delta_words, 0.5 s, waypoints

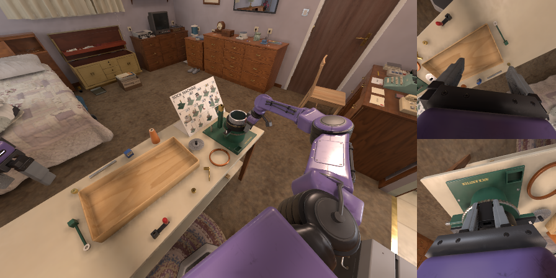R 247 592 642, -15 98 14, -68 0 -74, 31. L -470 334 167, 0 100 0, -100 0 -9, 94. Base. Head -32 47. Camera 1484, 0 73 68, 100 0 0

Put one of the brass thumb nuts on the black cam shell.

R right 0 open 17 L near 1 B500500500
